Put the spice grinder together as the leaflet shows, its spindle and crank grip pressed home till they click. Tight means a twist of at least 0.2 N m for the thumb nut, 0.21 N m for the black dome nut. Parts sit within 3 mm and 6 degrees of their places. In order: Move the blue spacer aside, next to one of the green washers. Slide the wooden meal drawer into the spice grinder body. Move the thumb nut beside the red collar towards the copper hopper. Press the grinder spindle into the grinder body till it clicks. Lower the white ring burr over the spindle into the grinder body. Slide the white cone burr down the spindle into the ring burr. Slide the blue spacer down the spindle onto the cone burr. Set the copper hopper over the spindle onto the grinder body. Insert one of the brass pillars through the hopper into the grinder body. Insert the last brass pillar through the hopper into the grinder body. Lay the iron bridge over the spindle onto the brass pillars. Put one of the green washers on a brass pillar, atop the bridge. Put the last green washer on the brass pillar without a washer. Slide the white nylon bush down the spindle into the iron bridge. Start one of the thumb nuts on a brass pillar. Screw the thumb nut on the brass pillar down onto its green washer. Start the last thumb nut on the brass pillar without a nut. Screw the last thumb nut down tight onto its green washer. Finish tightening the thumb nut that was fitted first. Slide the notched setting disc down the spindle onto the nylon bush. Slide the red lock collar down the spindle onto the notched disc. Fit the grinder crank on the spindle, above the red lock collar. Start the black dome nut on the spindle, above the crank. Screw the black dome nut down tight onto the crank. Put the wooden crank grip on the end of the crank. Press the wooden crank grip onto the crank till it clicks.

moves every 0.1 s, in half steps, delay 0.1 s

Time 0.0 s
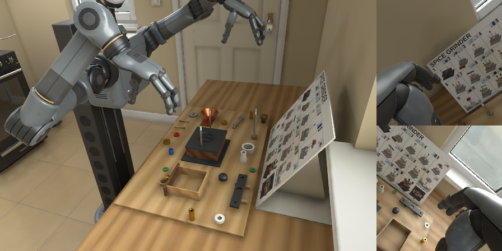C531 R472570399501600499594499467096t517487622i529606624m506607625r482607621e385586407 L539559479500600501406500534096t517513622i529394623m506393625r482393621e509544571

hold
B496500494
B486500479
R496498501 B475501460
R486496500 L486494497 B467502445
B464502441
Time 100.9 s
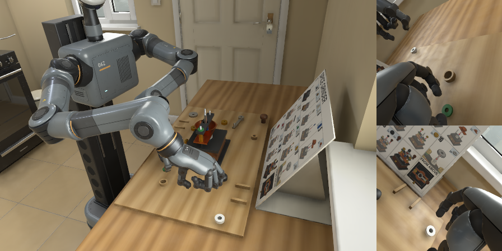C531 R499620376501600499598499480054t516504622i528595624m506555609r487540566e394592416 L470642424500600500453500588016t518476607i526431609m506456575r487460567e490591532

Rm500536508
Ri500502500m500518500
Rm500509499
Ri500501500
hold
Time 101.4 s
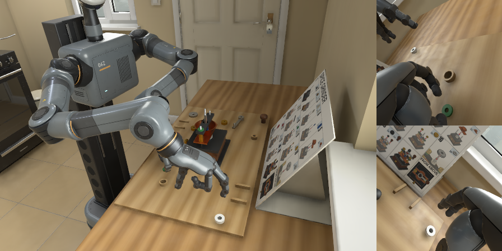C531 R499620376501600499598499480096t516487622i529606623m506607625r487540566e394592416 L470642424500600500453500588016t518476607i526431609m506456575r487460567e490591532

Rt500511502i499490502m500494500 L499506501
Rt500517502i499488502m500489500 L499518501e499502499
Rt500516501i499489501m500489500 L499526501
Rt500511500i499490500m500489500 L500524500
Rt500510500i499491500m500488500 L500516500
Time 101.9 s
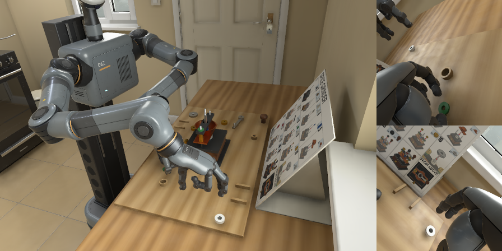C531 R499620376501600499598499480074t517504624i528593625m506596625r487540566e394591415 L470646424500600500453500588016t518476607i526431609m506456575r487460567e490593532

Rt500513500i499491500m500488500 L500506500
Rt500507500i499491500m500488500 Lt500500501
Ri499491500m500488500
Rt500502500i499491500m500495500
Rm500495500 Li500499501
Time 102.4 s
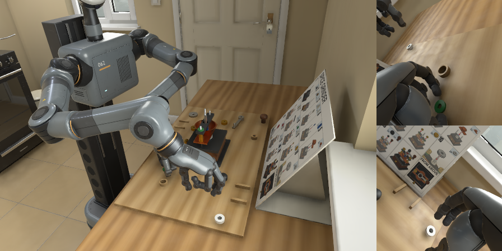C531 R499620376501600499598499480046t517515624i526578625m506577625r487540566e394592416 L469647424500600500453500588016t518476607i526431609m506456575r487460567e490593532

Rt500503500
Rt500500499i500498499m500499499 Lt500498500i500502500
Rt500505499i500497499m500497499r500500499 Lt500495500i500505500
Rt500502500i500500499m500499500r500500501
Li500505500
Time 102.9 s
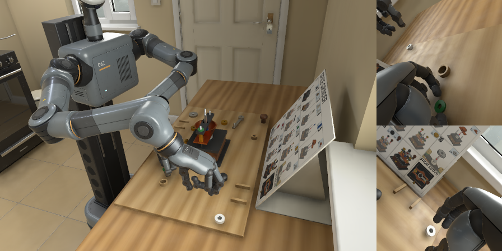C531 R499620376501600499598499480037t517519623i526572624m506573624r487540566e394592416 L469647424500600500453500588011t518473607i526434609m506456575r487460567e490593532

Ri500502500m500501500r500500501 Li500505500
Lt500499500i500505500
Lt500498500i500505500
Lt500502500i500500501
Lt500499499i500501499m500500499r500500499
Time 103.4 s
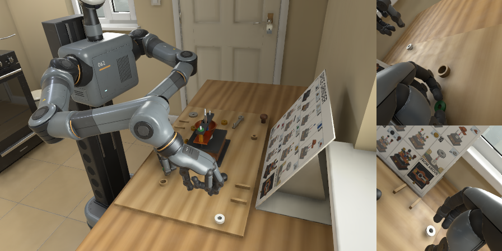C531 R499620376501600499598499480038t517520624i526574624m506574624r487540567e394591416 L469647424500600500453500588007t518472607i525440609m506456575r487460567e490593532

Lt500497499i500502498m500500497r500500497
hold
Li500503499m500500497r500500497
Li500504499m500500497r500500497
L500500500m500500497r500500497
L500498500m500500497r500500497
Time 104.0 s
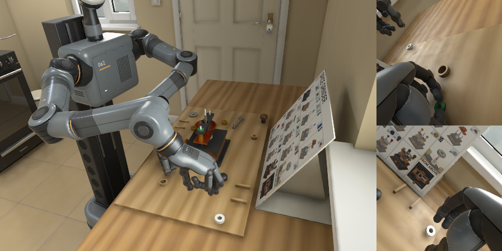C531 R499620376501600499598499480038t517520624i526574624m506574624r487540567e394591415 L469647424500600500453500588006t517471607i525440609m506456570r487460562e490593532

L500494500
L500486500t501496499i500505498m500500497r500499498
L500468500
L501448501
L503422503500498500500
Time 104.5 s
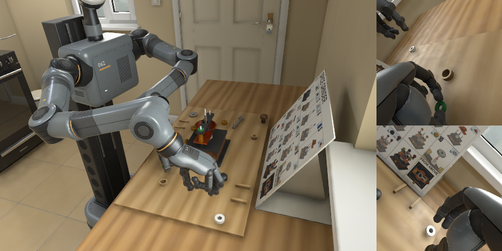C531 R499620376501600499598499480038t517520624i526574624m506574624r487540567e394591416 L470640424500600500453500588006t517471607i525441609m506456566r487459559e491590532

L507402507500494500500e510448501
L516394518500486500500m500499499r500499499
L530398529500476500500
L546410542500466500500
L558424555501456501500
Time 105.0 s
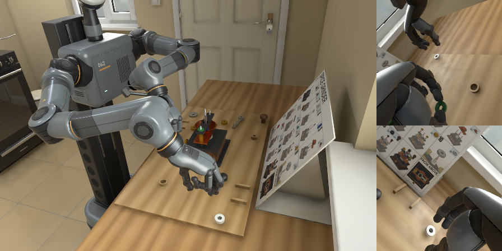C531 R499620376501600499598499480038t517520624i526574624m506574624r487540567e394592415 L475617429501600499441501581006t517471608i525441609m506455565r487458558e493580534

L568440565501448501500
L573450569500444500500e520470534
L575456572501442499500
L578458572503440500500
L578462572501440501500e512468528
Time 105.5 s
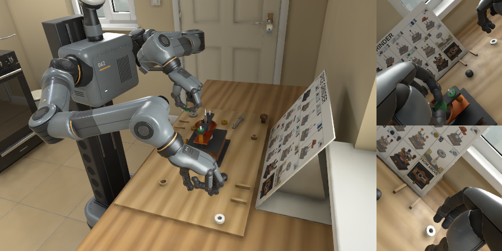C531 R499620376501600499598499480038t517520624i526574624m506574624r487540567e394592416 L495601449500600499408501538006t518471608i525441609m506455565r487458558e500572544

L575470569500442500500e510446535
L558512555501454499500e507448535
L540556536501468499500e506474525
L521572518e506506511
R500502500 L509564506e506518506
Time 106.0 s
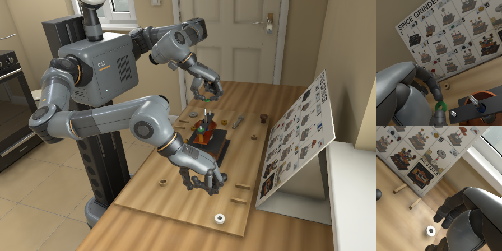C531 R499620376501600499598499480038t517520624i526574624m506574624r487540567e394592415 L509605461501600499400501504006t518471608i525441609m506455565r487458558e502564552

L500538500501498501500e503516500
L497512500
L499500501500500500500
hold
hold
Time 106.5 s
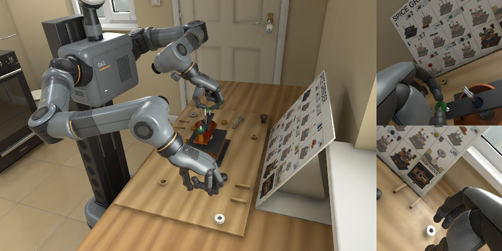C531 R499620376501600499598499480038t517520624i526574624m506574624r487540567e394592415 L509611461501600500400501503006t518471608i525441609m506455565r487458558e502566552

hold
L500500500
L500500500
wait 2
L504502499503500506500
L506502497503500511500
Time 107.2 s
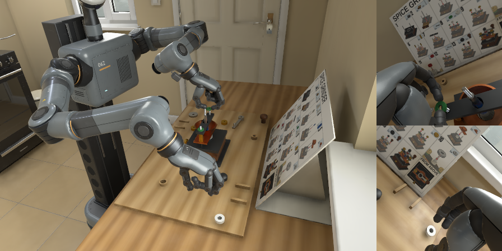C531 R499620376501600499598499480038t517520624i526574624m506574624r487540567e394592415 L509612461499600501400499503006t518471608i525441609m506455565r487458558e502567552

L504508499
L501512501
L500510503
hold
L500500500
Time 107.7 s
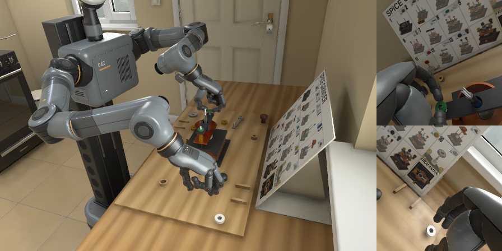C531 R499620376501600499598499480038t517520624i526574624m506574624r487540567e394592415 L510614461496600501400495503006t518471608i525441609m506455565r487458558e502568552

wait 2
L500508500
L500516500
L500516500
L499510501
hold
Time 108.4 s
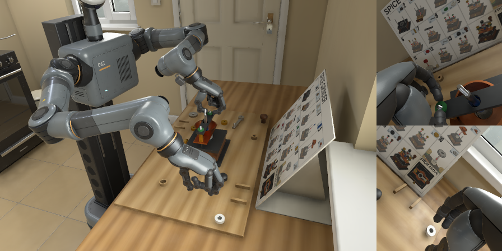C531 R499620376501600499598499480038t517520624i526574624m506574624r487540567e394592415 L510616460496600501400496503006t518471608i525441609m506455565r487458558e503569552

hold
hold
R514514491 Lt500498499i500502499
R528530483 L500498500t500499500i500501500
R541548476 L501498499t500501500i500499500
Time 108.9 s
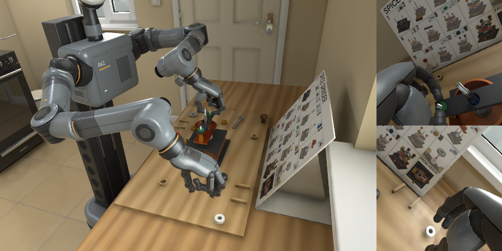C531 R501623375501600499598499480038t517520624i526574624m506574624r487540567e398592417 L509616461496600501400496503006t517471608i525441609m506455565r487458558e503569552

R548556471 L501494499t500502500i500498500
R538552479 L499476504501504501500t500503500i500496500
R520542489 L494460511500512500500t500508501i501490500m500501505r500501504
R506522494 L486464528500532500500t500511501i501486500m500501507r500501505
L479482544500550500500t500511502i501486500m500501507r500501505e520490576
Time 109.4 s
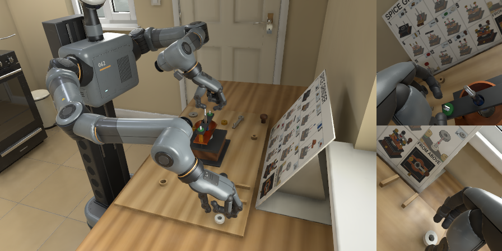C531 R509635370501600499598499480038t517520624i526574624m506574624r487540567e410594422 L508610463496600502401495515019t517479608i526431609m506456570r487459561e504567557

L478502551499558501500t500507500m500500505r500501505e520498593
R500500503 L479518552499562501500t500503499
L478524551499562501500
L476524552499562501500r500500501
L476524552497560500500
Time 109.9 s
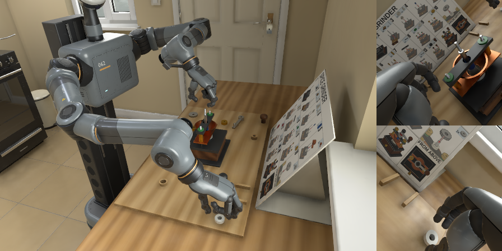C531 R509635370501600499598499480038t517520624i526574624m506574624r487540567e410594422 L502614477497600503425496566029t517485608i527422609m506456574r487460566e507569582

L476524552497560500500
L478524551499562501500e484500585
L478524551500562503500
L478524551499560501500
L478524551499560501500
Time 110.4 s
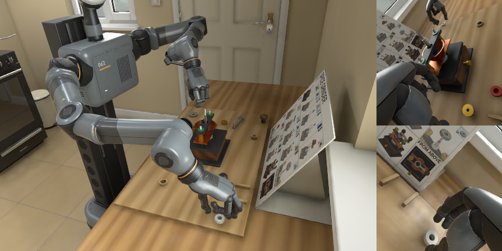C531 R509635370501600499598499480038t517520624i526574624m506574624r487540567e410594422 L496620491498600503472497596029t517485608i527422609m506456574r487460566e503570604

L478524551499562501500
L478524551500562500500
L478524551500562500500
L475526551500562503500
L476524552500562503500
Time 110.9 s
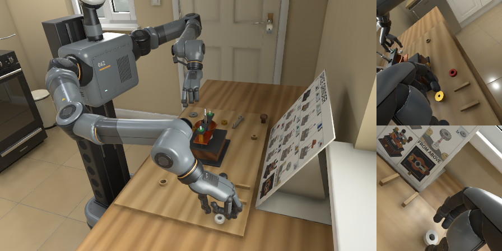C531 R509635370501600499598499480038t517520624i526574624m506574624r487540567e410594422 L490626503500600502524498597029t517485608i527422609m506456574r487460566e498569614

L478524551501562501500
L478524551501562501500
L479524550501558501500e499504501
L482530541501546501500
L487532527501532501500
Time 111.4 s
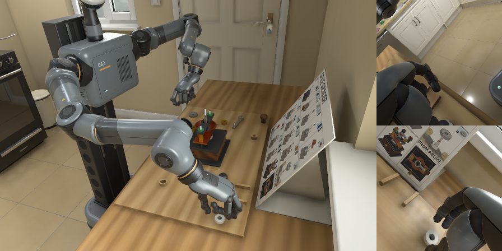C531 R509635370501600499598499480038t517520624i526574624m506574624r487540567e410594422 L484634518501600500573499568029t517485608i527422609m506456574r487460566e495570618

L493522513501518501500
hold
hold
L500500500
R500502500
R500512500
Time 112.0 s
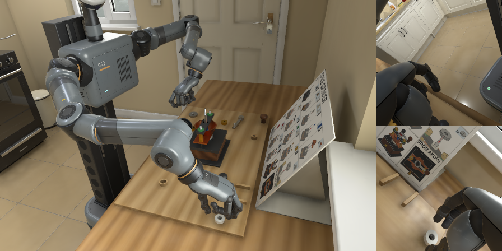C531 R509635370501600499598499480038t517520624i526574624m506574624r487540567e410594422 L483637519500600501578499562029t517485608i527422609m506456574r487460566e496572618

R500522500
R500526500
R500520500
R500510500
hold
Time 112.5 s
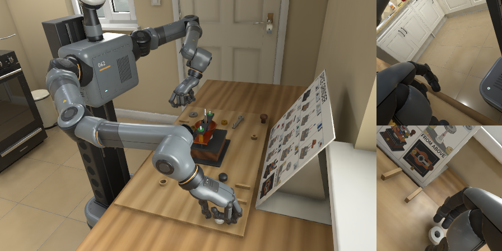C531 R509640370501600499598499480038t517520624i526574624m506574624r487540567e410596422 L483637519500600501578499562029t517485608i527422609m506456574r487460566e496572618

hold
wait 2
Rt500506500i500496500m500496500
hold
Rt500505500i500496500m500496500
Rt500505500i500496500m500496500
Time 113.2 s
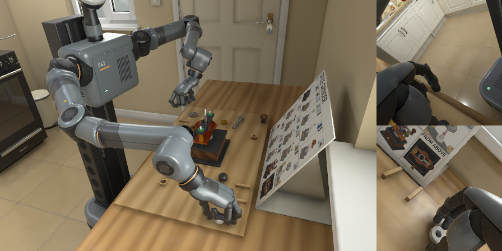C531 R509640370501600499598499480029t517525624i526571624m506571624r487540567e411596422 L483637519500600501578499562029t517485608i527422609m506456574r487460566e496572618

Rt500504500i500496500m500496500
Rt500504500i500496500m500496500
Rt500504500i500496500m500496500
Rt500502500i500496500m500498500
Rt500499500i500498500m500501500
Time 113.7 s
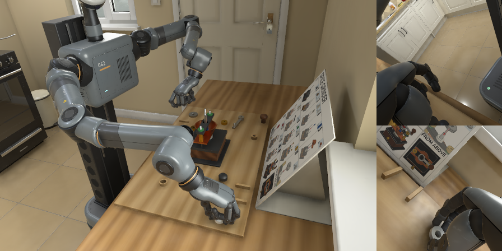C531 R509640370501600499598499480020t517529624i525565625m506566625r487540567e411596422 L483637519500600501578499562029t517485608i527422609m506456574r487460566e496572618

Rt500505499i500499500m500499500r500500499
Rt501510497i500498499m500497499r500500497
Rt501509498
R500488503t501508498i500496499m500495499r500500497
R500464506r500500497
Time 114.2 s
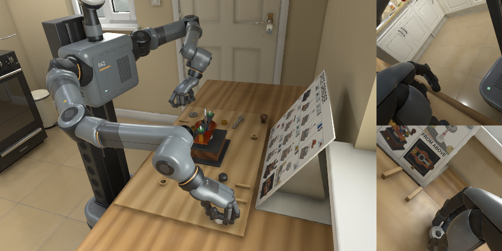C531 R509640370501600499598499480018t517531623i525566624m506566625r487540564e410596422 L483637519500600501578499562029t517485608i527422609m506456574r487460566e496572618

R497442523r500500497
R496430552r500500497
R493434578m500495498r500500497e455492478
R494442592t501509498i500495499e456492482
R494450600t501510498r500501497e466494486
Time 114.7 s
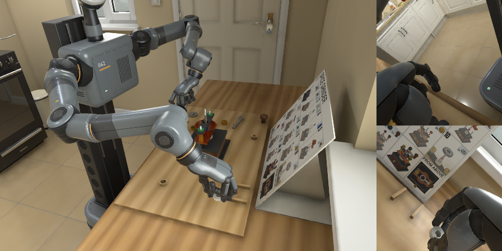C531 R509624382502600498598498480018t517531623i525565625m506565625r487540560e401594418 L483637519500600501578499562029t517485608i527422609m506456574r487460566e496571618

R495454602m500495498
R495452602t501510497
R495452602r500501499
R494452600
R495452602
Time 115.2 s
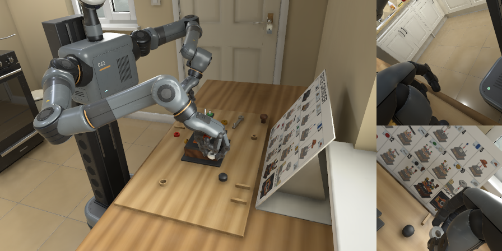C531 R507611409502600498598498480018t517531623i525565625m506565625r487542557e397592416 L483637519500600501578499562029t517485608i527422609m506456574r487460566e496572618

R495450602
R495450602
R494452600
R495452599e530476507
R495464585
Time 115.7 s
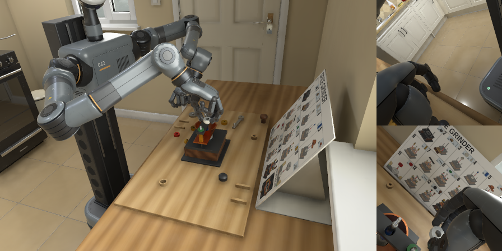C531 R505598437502600498598498480018t517531623i525565625m506565625r487542557e403588417 L483637519500600501578499562029t517485608i527422609m506456574r487460566e496572618

R496488561
R497504534
R500504511
hold
hold
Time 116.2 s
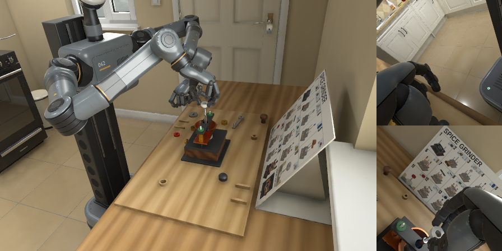C531 R505596448501600499598498480018t517531623i525565625m506565625r486542557e405588419 L483637519500600501578499562029t517485608i527422609m506456574r487460566e496572618

hold
R499504501500500497500
R499510501500500494500
R497528500500500494500
R499542499
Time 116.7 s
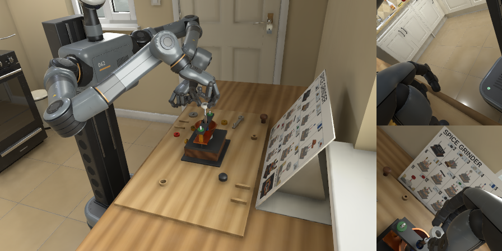C531 R505599448504600499598496480018t517531623i525565625m506565625r486542557e403590418 L483637519500600501578499562029t517485608i527422609m506456574r487460566e496572618

R500538500
R500526500
R499530501
R499540501
R500534500
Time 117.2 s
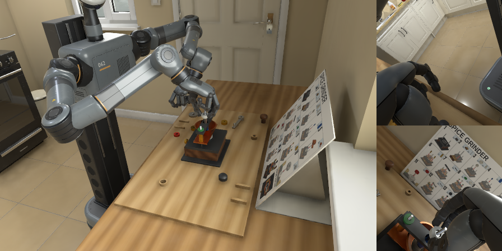C531 R505608448505600499598495480018t517531623i525565625m506565625r487542557e401594418 L483637519500600501578499562029t517485608i527422609m506456574r487460566e496572618

R500522500
hold
Rt500509498m500494498r500501500
hold
hold
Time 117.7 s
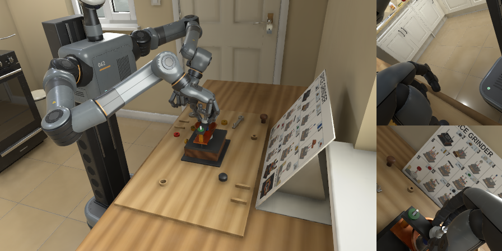C531 R505611448504600499598495480018t517530624i525565625m506565625r486543557e400596418 L483637519500600501578499562029t517485608i527422609m506456574r487460566e496572618

Rt500505499i500497499m500497499
R500498500t501500500i500501500m500501500r500499500
Rt500499500
R500494500t500499500i500502500m500502500
R500478500t500498500i500502500m500502500
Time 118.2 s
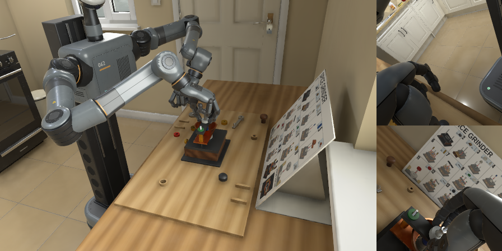C531 R505611448504600499598495480021t517529624i525566625m506567625r486542557e400596418 L483637519500600501578499562029t517485608i527422609m506456574r487460566e496572618

R503460506500496500500t500498500i500503500m500503500
R514454531500486500500t500491500i501508500m500508500r500499504
R526462556500476503500i501507500m500506500r500498506
R534490573500466503500r500498506
R537520582499462501500i500501500r500499505
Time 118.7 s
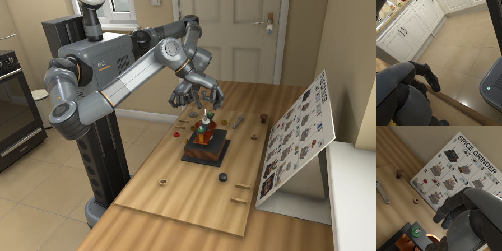C531 R509602459503600499600497497037t517520624i526574625m506574625r487540562e409592421 L483637519500600501578499562029t517485608i527422609m506456574r487460566e496572618

R539538583499462501500r500500504
R539538583501462501500
R539538583501462501500
R537540585500462500500r500500501e546508536
R536546580500464500500e544506538
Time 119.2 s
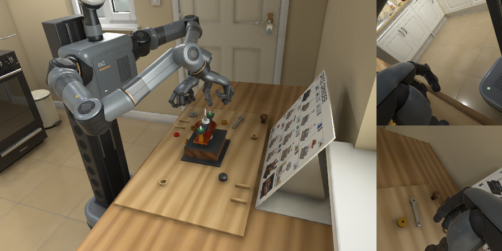C531 R520613481501600499595499532038t517519624i526574625m506574625r487540566e423595430 L483637519500600501578499562029t517485608i527422609m506456574r487460566e496572618

R532554570500468500500
R522572547500478500500
R510584521500490500500
R501576504
R499556501501500499500
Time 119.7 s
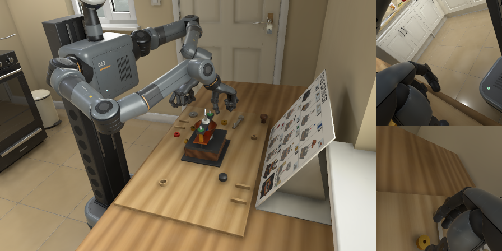C531 R525631492500600499588500548038t517519624i526574625m506574625r487540567e427601437 L483637519500600501578499562029t517485608i527422609m506456574r487460566e496572618

R499530501
R500510500
hold
hold
hold
hold
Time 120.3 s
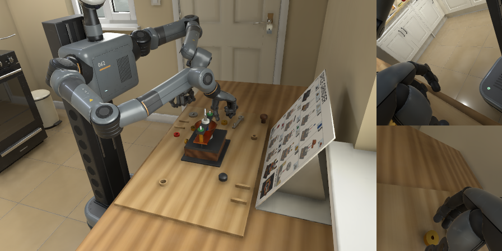C531 R525635492501600500588499548038t517519624i526574625m506574625r487540567e426604437 L483637519500600501578499562029t517485608i527422609m506456574r487460566e496572618

R500512500
R501524499
R500528497
R500522497
R500512500
